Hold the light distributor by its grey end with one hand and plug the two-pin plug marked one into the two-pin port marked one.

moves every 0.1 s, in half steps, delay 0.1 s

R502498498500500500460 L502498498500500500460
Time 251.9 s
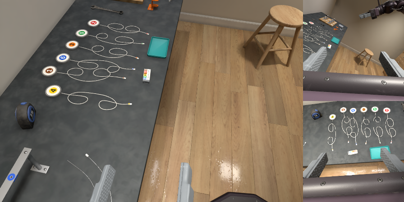C552 R525571409433573510518504598110e647519393 L497577283518507598590458486110e552579176

R493506497500506500460 L501504506500498502460
R477520493498516498460 L500514520499494506460
R463532493497524495500 L500520531498492508500
R454542493495530495460 L498522532498490508460
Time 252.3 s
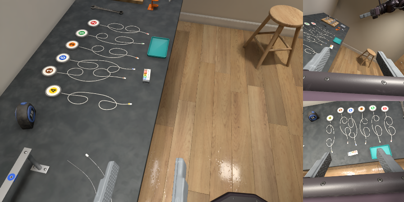C552 R520575408435575516529505596080e639520398 L496580287515509599591461490083e552581178

R453546491495534495470 L498522530500490508467
R455548489495534495500 L500522531500490508500
R461550490495534495500 L501522529498490508500
R469552492495534495500 L501520529498490508500
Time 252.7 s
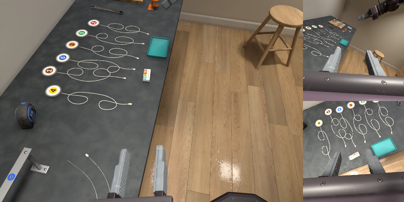C552 R509586406444578528552507585050e620529407 L495585295507510599594466497050e553584180

R475556493495534495500 L500520531498490508500
R476560495495532495500 L500520531498490508500
R480562496495532495500 L501520529498492508500
R485562495495534495500 L500520531498492508500
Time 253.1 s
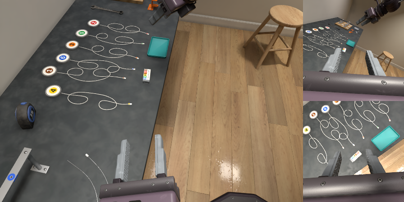C552 R503602406457582537574509566050e602544409 L495591303498512599596473505050e554588183

R487564493495534493500e425556487 L498520530498490510500
R489566494495534493500e429530486 L501522529500490510500
R491566496495534495500e436512485 L501522529500490508500
R493566497497534495500e438508484 L501520529498490508500
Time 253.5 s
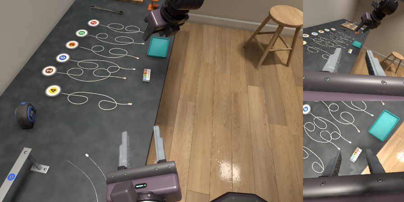C552 R500615405470585543588507547050e588552406 L494595309491512599597478511050e555592187

R495568495497532495500e439514478 L498518530498490508500
R497570495495532495500e443518477 L498520530498490508500
R497570495493534495500e442520472 L500522531498490508500
R495568495495534495500e441516470 L501520529498492508500
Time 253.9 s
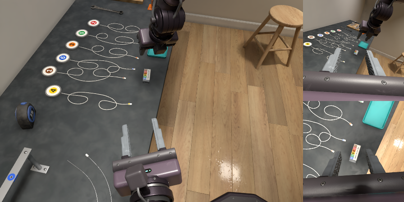C552 R499631405485588545597505523050e576555402 L494600317483512598597485519050e556595191

R495568493495532495500e439512466 L499518528498492508500
R495568493495532495500e444518463 L501520529498490508500
R497560495495530495500 L501520529500490508500
R499548496496524497500 L500520531500490508500
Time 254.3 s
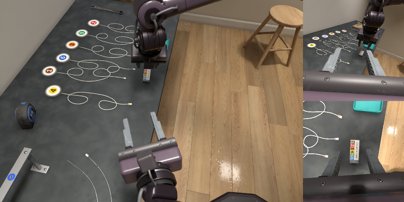C552 R497646404500590543600501499050e564559394 L493605323476512596596491525050e557598196

R501528496498514500500 L500514520499492506500
R503510496 L503504507
hold
R503496496500500500500
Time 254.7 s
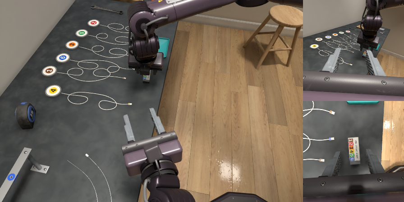C552 R497650404503591542600500492050e562561392 L493607326472512595596493529050e557600199

hold
hold
hold
hold
R503494496 L503496496
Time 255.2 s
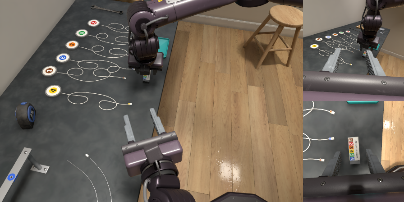C552 R497650404503591542600500492050e562561392 L493607326472512595596493529050e557600199

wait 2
L502498498
hold
R502500498500500500492
R503508505
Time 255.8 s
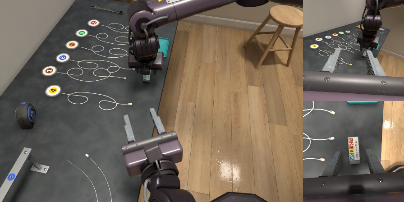C552 R497650404503591542600500492050e562561392 L493607326472512595596493529050e557600199

R504518509
R506522511
R504522511
R502522509
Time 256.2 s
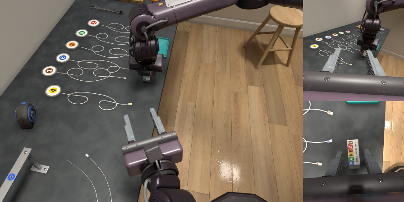C552 R497655406503591542600500492042e562562391 L493607326472512595596493529050e557600199

R503518507
R504510503
hold
hold
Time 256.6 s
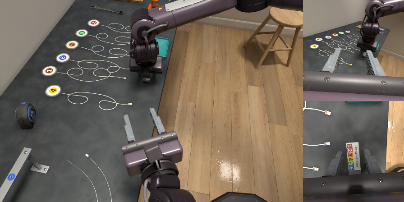C552 R498658408503591542600500492042e562564391 L493607326472512595596493529050e557600199

R502496498500500500460
R500496498500500500460
R500496498500500500460
hold
hold
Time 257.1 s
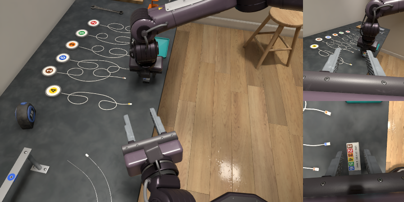C552 R498658408504591542600500492027e562563391 L493607326472512595596493529050e557600199

R503498496500500500466
hold
hold
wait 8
R501480496500492502500 L499508514499496504495
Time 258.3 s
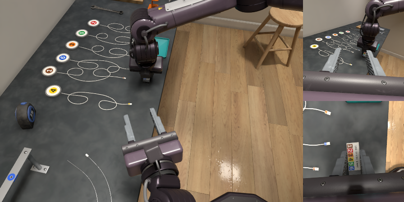C552 R498658408504591542600500492025e562563391 L493607326472512595596493529050e557600199

R498462491497486504500 L498518530498492508500
R492450478497480506500 L499522538498490510500
R487444463497476506500 L497522538498490510500
R479442451497474507500 L497524536498488510500
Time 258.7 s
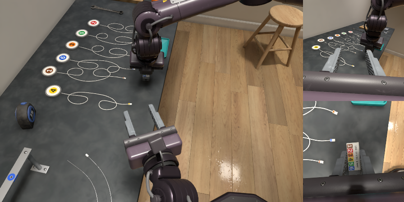C552 R496650404496591540600503504025e566559395 L492611333467511594594499534047e558602206

R474446444497472507500 L495524536498488510500
R477450442497472506500 L495524538500490508500
R475450440495472505500 L496524540500490508500
R473456438495474507500 L497524538498488510500
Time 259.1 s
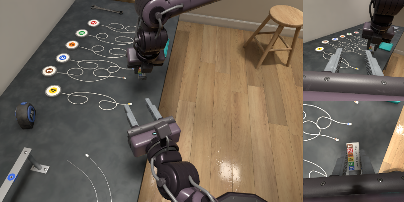C552 R490637391482592534596509528025e568556397 L490617343457509590590506542045e559605215

R472458433497474507500 L499522538498488510500e493498546
R473464430497472507500 L497522538498488510500e485492546
R473468430495472507500 L495522538498488510500e485490548
R475472438495476505500 L495524538498490510500e488490553
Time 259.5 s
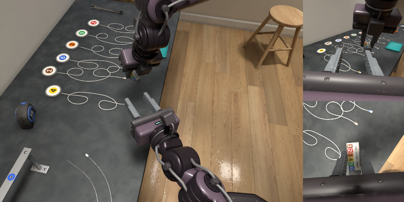C552 R484630378472592528589514544025e566554396 L489622351450507586586513549045e557604225

R481476449497482506500 L495520538498490508500e491488557
R492486470499490504500 L488512538e491484559
R498494489 L480504539500498502500e487476559
L480500531e484474550
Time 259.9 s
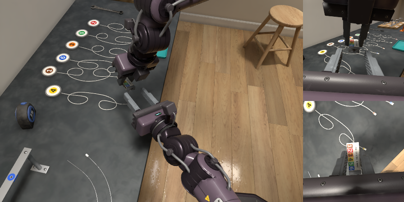C552 R480626369466591522583518554025e564554396 L486626360445505583583517553045e555601237

L486498522e486480538
L492498509e493488523
Le498494512
hold
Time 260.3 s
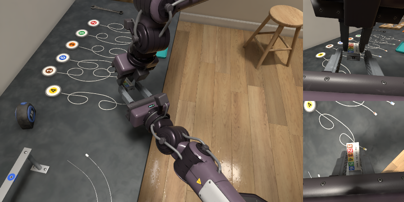C552 R480626370466591522583518554025e564554395 L483626365445505583583518553045e553598242

hold
L502498498500500500460
L502498498500500500460
L502498498500500500460
hold
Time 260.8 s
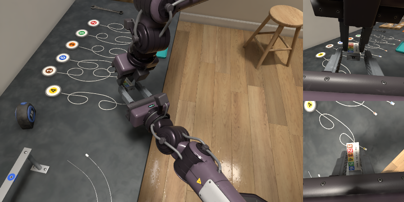C552 R480626370466591522583518554025e564554395 L483626365445506583583518553045e553598242

hold
L503496496500500500468
hold
hold
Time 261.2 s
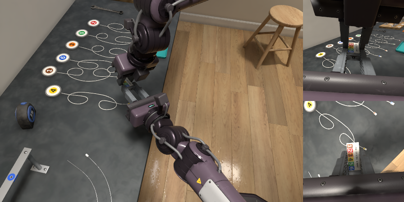C552 R480626369466591522583518554025e564554395 L483626365445506583583518553024e553598242

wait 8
R502498498500500500516
hold
hold
hold
hold
hold
hold
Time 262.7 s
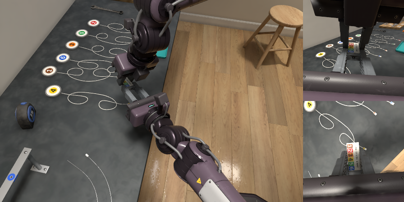C552 R480626370466591522583518554038e564554395 L483626365445506583583518553024e553598242

L503498496
R505488495
R512472492e498484502
R511466504500492498500e504470509
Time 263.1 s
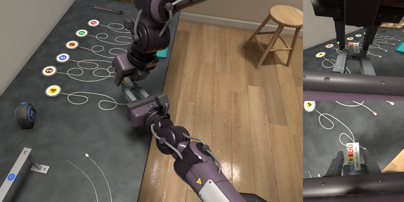C552 R481625369466591522583518554041e564552396 L483626365445506583583518553024e553598242

R503476527501482494500e512474512
R494494550503476493500e518488514 L503498496514498482500
R486510562503472493500e515498509 L502498498537496446500
R483522564502470492500e509500506 L502498498552496422500e522512512
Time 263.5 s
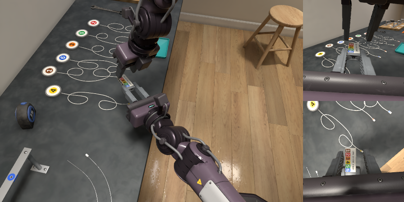C552 R480622377467592519575513565041e568549399 L483626365445505583583504555024e556600242

R484526562502468492500 L502496498555494417500e511504508
R485532556503468493500 L501498496555494417500e503498507
R488540551503470493500 L501498496555494417500e499496506
R489548545503470493500 L503498496555494415500e499498506
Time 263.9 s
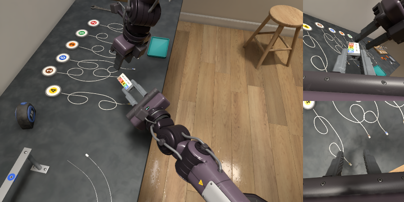C552 R476629391470594513558508581041e568549399 L483626365445505583560434544024e557601243

R490554539503470493500 L503498496555494415500e497498506
R494562533504470491500 L503498496557494415500e497496506
R494566529504468491500 L501496496557494417500e499496506
R493560525503472494500 L500498498555494417500e499496506
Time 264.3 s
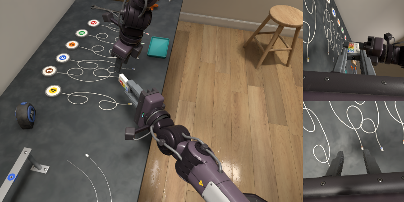C552 R474644400475596508535502594041e562553394 L483626365444506583495400503024e558601242

R496550520503478494500 L502498498555496415500e499496506
R500530512501484496500 L504496499557496415500e497496506
R501510504 L505496497557494415500e497496506
L503498496543494435500e497496506
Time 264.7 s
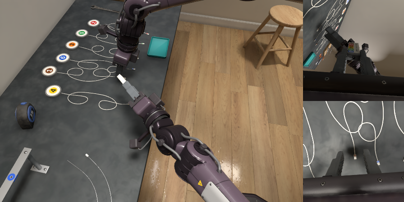C552 R472652404477597505523500597041e558556390 L483626365445506583444424468024e557601242

R505496497 L503498496520498469500
hold
hold
hold
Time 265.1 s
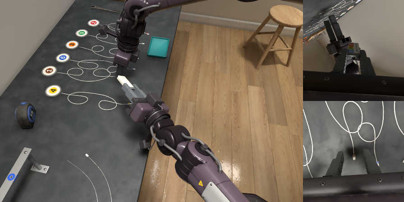C552 R473652404477597505524500597041e558556390 L483626365445506583430443457024e557601242

hold
R505504497502500500478 L502496498
R505512497502502500500
R505514497
R503512496
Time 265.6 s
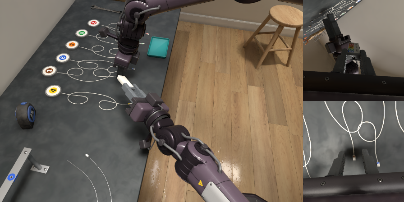C552 R473655404477597506524500597021e558557390 L483626365445506583430443458024e557601242

R503512496
R505512497
R505510497
R502508498
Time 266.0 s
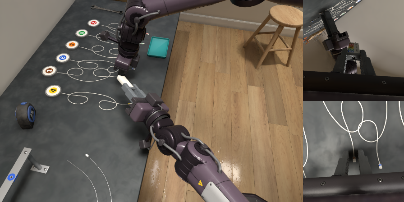C552 R473658404477597506524500597019e557559389 L483626365445506583430443458024e557601242

R502502498
hold
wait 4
R505496497
hold
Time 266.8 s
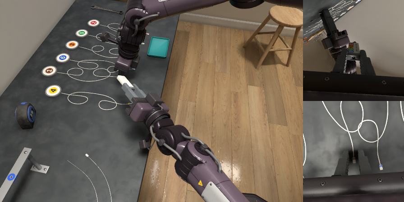C552 R473659404477597506524500597019e557559388 L483626365445506583430443458024e557601242

hold
R502496498
hold
R503496496500500500482
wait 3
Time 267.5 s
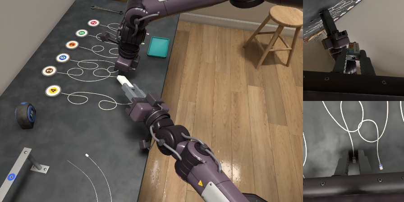C552 R473658404477597506524500597019e557559388 L483626365445506583430443458024e557601242

hold
hold
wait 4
R505494497498506500500
R505492497496510499500
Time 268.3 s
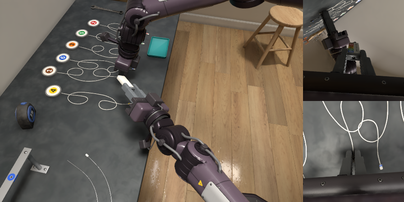C552 R473658403477597506526500597005e557559388 L483626365445506583430443458024e557601242

R505488497496516499500
R505486495494520499500
R505482495493526497500
R507480495491530496500
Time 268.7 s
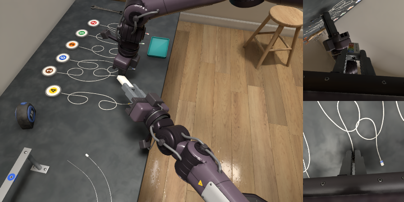C552 R473656403478598505538504592005e556559388 L483626365445506583430443458024e557601242

R508480491488532498500
R508480489488534498500
R511482488489534496500
R511482488489534496500
